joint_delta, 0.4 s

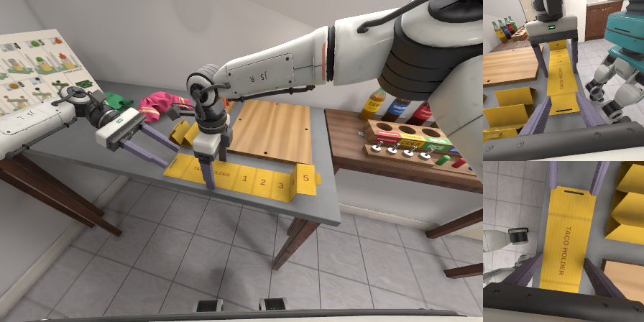R joints 112 -3 -117 75 -60 68 -7, 465 67 13, 1 4 -100, 97 -26 0, 99. L joints 79 50 -82 64 -41 89 -94, 500 213 46, -21 -79 -57, -97 26 0, 60. Torso joints 310. Base. Head -1 47. Camera 149 -1 399, 68 -1 -74, -2 -100 0

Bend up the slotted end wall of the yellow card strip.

R506660493693431275534497 L502498501492500506498500 B500500500 E501500
